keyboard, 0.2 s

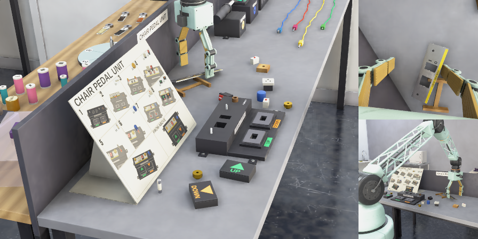R 14 841 1965, 0 100 0, 59 0 -81, 138. Camera 864, -3 47 88, 100 6 0

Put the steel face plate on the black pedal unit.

> a1 w1 x40
